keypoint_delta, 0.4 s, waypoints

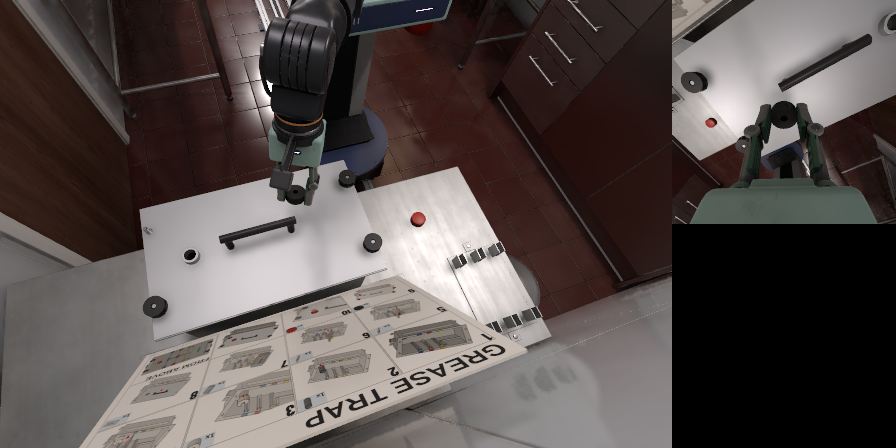R -37 498 285, -6 97 -22, -99 -3 13, 32. Camera 767, 5 91 42, 100 -6 0

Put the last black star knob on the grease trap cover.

R334517461484504541549506514
